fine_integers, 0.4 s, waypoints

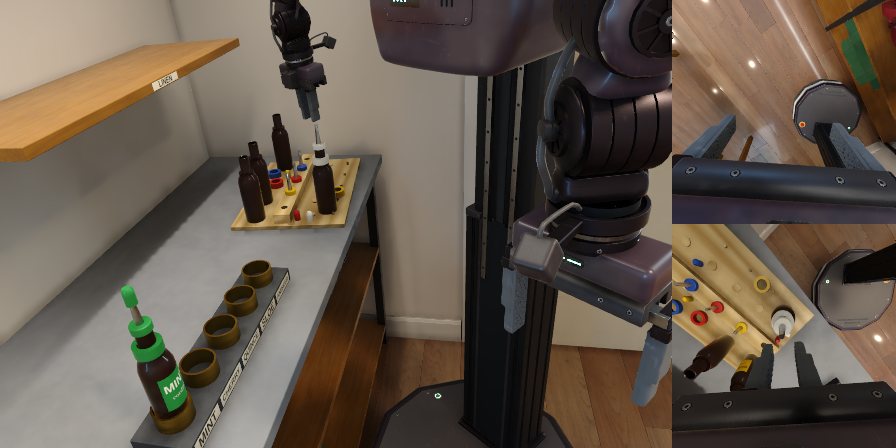R 39 -462 276, -8 0 -100, -5 100 0, 24. L 335 368 296, 0 0 -100, 0 -100 0, 110. Base. Camera 679 529 637, -49 -72 -49, -79 61 -11
3863,-46237,27589,718,-30600,40,2358,33484,36763,29605,31401,7,-25,11000,0,0,0

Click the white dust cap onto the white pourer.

7885,-45903,23715,-3614,-27845,-578,2358,33618,36552,29633,31407,4,-14,11000,30,9,1
